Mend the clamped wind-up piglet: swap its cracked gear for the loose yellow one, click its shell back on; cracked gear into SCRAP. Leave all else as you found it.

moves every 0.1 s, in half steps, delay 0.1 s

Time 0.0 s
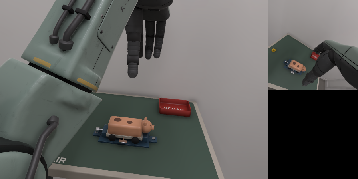C526 R505534359500600500517500599115t519487648i527625649m505626650r484626645e469538280

hold
R497510502500500493500t500503501i500496501m500496500r500496500
R490528507499498484500t500507501i500493501m500493500r500493500
R485542510497498475500t500510501i500491500m500490500r500490500
R484550511497498468500t500511500i500490500m500489500r500490500
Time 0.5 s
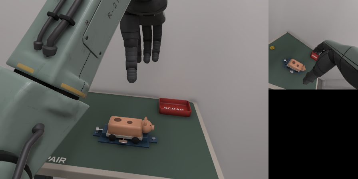C526 R504538360508600499516499599108t519492649i527619650m505620650r484621645e466539278

R484554511498496465500t500510500i500490500m500489500r500489500
R484554511498496465500t500510500i500490500m500489500r500489500
R485554510499496467500t500511500i500490500m500489500r500489500
R484556511499496467500t500501500i500501500m500499500r500495500
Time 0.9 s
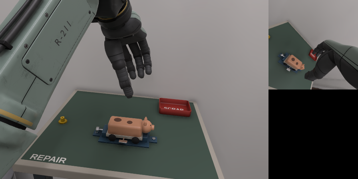C526 R502550362533594497514498599081t520505649i527606650m505606650r484607645e457541267

R484556511498496465500t500513500i500494500m500497500r500495500
R484556511498496465500t500500499i500498500m500498500r500499500
R485550510498496470500t500503500i500496500m500495500r500497500
R486542507500496476500t500502500i500499500m500499500
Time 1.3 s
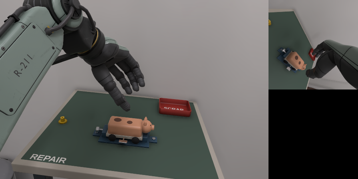C526 R499562365556582496511497599069t520513649i527601650m505602650r484601645e454541257

R492528506501496484500t501520498i500490499m500495499
Rt500501500i500499500m500498500
Ri500501500
R500500500500500500500
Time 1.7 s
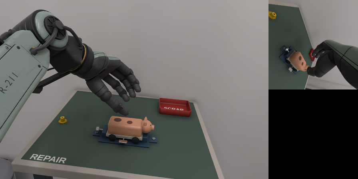C526 R498566366564576497508496600057t520521648i527597650m505598650r484600645e454541254

Ri500501500
hold
hold
R502512499
R502528499
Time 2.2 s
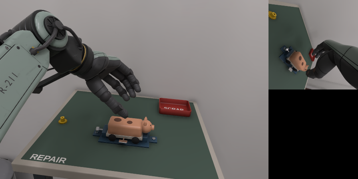C526 R498566366564576497508496600065t519514649i527599650m505599650r484600645e454541253

R500542500
R500550500
R499550498
R499544498500502500500
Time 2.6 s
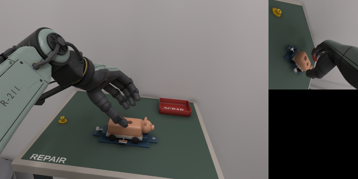C526 R498575366564576497509496600065t519514649i527599650m505599650r484600645e454540252

R499534498
R500526500
R500514500
hold
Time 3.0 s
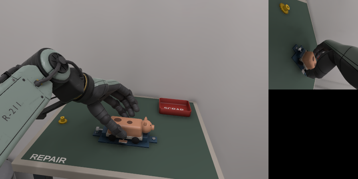C526 R498583365565576497509497599065t519514649i527599650m505599650r484600645e454540251

hold
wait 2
Rt500504500i500497500m500496500r500497500
Rt500507500i500493500m500493500r500493500
Rt500510500i500490500m500490500r500490500
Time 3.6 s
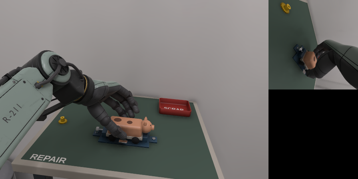C526 R498583365564576497509496599062t519516649i527597650m505596650r484598645e454540251

Rt500511500i500489500m500490500r500489500
Rt500510500i500489500m500489500r500489500
Rt500508500i500495500m500499500r500495500
Rt500506499i500496499m500498499r500496500
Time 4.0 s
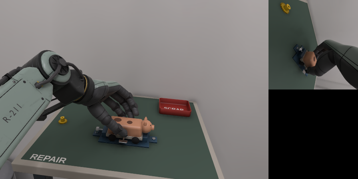C526 R498583366564576497509496599042t519525649i527586650m505587651r484584646e454540251

Rt502524493i500486496m500493497
Rt504540486i499476493m500487496
Rt505543483i499474492m500485495
R500492500t505545483i499471492m501483495r500499500
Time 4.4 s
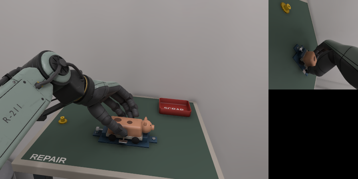C526 R498583365564576497509496599039t519528648i527586650m505587650r484582645e454540251

R500480500i500471491m501482495r500497500
R499468503500500500500t505543483
R498464501t504539485i500473492m500484495
R500472507t503535488i499476494m500485496
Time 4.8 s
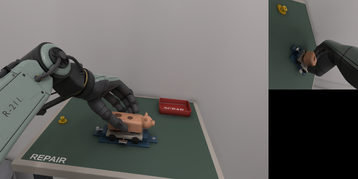C526 R498579366564576497509497600039t520528649i527586650m505587650r484579645e454540252

R502474523t502532490i499478494m500486496
R505480550t502530491i499479495m501487496
R506488576t502529491i500480495m501488496
R509498594t502528492
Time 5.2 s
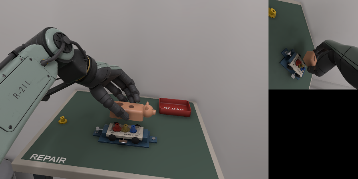C526 R499574373564576497509497600039t520528648i527586650m505587650r484579645e454541258

R509510601t502527492i500481495
R508528589
R505548567t502529491i500481495
R501556540t502532490i500479494m500487496
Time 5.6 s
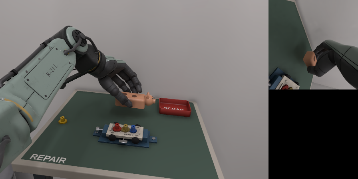C526 R501578394564576496510498599040t520527648i527586650m505587650r484579645e456539278

R500550517t502534489i499478494
R499538503t503535489
R501528497i499477494m501486496
R499518498
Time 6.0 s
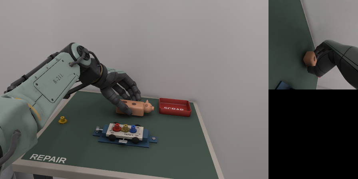C526 R501587398564576496509497600039t520527648i526586650m505587650r484579645e457538284

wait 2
Rt502534489i500478494m500487496
hold
Rt501517496i500489498m500493498
R502498499t501500500i499500500m501500500
Rt500499500r500501500
